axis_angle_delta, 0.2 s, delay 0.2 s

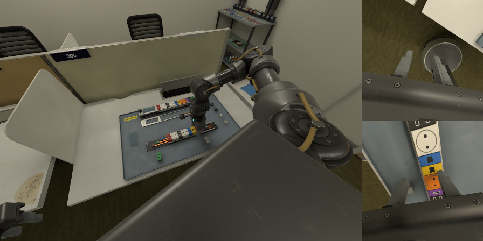R 378 -346 78, 0 0 -100, 95 -30 0, 60. L 360 350 207, 0 0 -100, 0 -100 0, 42. Base. Head -36 53. Camera 111 -44 687, 49 -36 -80, -59 -81 0

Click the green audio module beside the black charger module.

right position: 0.2 9.2 0.0; rotation: -0.10 -0.03 -0.99 0.9
left position: 0.0 0.0 0.0
base: 0.0 0.0 0.0
